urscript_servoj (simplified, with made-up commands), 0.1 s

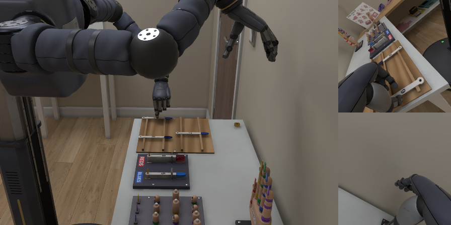R joints 93 22 -70 90 -122 95 -119, 608 -50 425, 0 0 -100, 100 0 0, 96, tips 15 -12 123, 21 106 124, 4 106 125, -13 107 122, -28 104 102. L joints 30 81 -73 98 130 -45 -105, 322 353 33, 0 -9 -100, -6 99 -9, 7, tips 15 -31 124, 16 -62 125, 6 -44 74, -10 -40 66, -21 -39 60. Torso joints 771. Camera 449 -951 699, -5 89 -45, 100 6 0
right: servoj([1.6182, 0.3754, -1.2177, 1.5705, -2.1247, 1.6630, -2.0727])
right: rq_move(0)
right: set_thumb([0.015, -0.012, 0.123])
right: set_index([0.021, 0.106, 0.124])
right: set_middle([0.004, 0.106, 0.125])
right: set_ring([-0.013, 0.107, 0.122])
right: set_little([-0.028, 0.104, 0.102])
left: servoj([0.5155, 1.4062, -1.2782, 1.7168, 2.2644, -0.7821, -1.8349])
left: rq_move(237)
left: set_thumb([0.015, -0.031, 0.124])
left: set_index([0.016, -0.062, 0.125])
left: set_middle([0.006, -0.044, 0.074])
left: set_ring([-0.010, -0.040, 0.066])
left: set_little([-0.021, -0.039, 0.060])
set_torso([0.771])

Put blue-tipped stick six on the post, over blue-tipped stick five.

right: servoj([1.6182, 0.3762, -1.2174, 1.5722, -2.1245, 1.6636, -2.0720])
left: servoj([0.5006, 1.3764, -1.2802, 1.6831, 2.2648, -0.7738, -1.8548])
left: rq_move(236)
left: set_index([0.015, -0.063, 0.125])
left: set_middle([0.006, -0.044, 0.075])
